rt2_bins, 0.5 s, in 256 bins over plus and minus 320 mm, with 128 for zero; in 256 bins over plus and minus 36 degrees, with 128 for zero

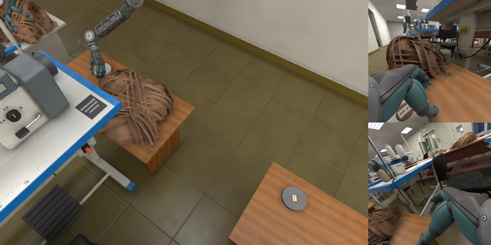R 532 -76 713, -11 80 -59, 99 13 0, 96, tips 15 -12 123, 21 106 124, 4 106 125, -13 107 122. L 445 278 448, 57 4 -82, -17 -97 -17, 55, tips 15 -12 124, 21 -82 125, 4 -82 125, -12 -83 122. Base. Camera 1027 1348 1611, -44 -31 -84, -57 82 0

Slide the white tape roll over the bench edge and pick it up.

0 128 128 128 128 128 128 0 128 128 128 128 128 128 128 128 128 128 128 128 103 129 127 128 128 128 110 128 128 128 128 128 128 128 128 128 128 128 128 128 128 128
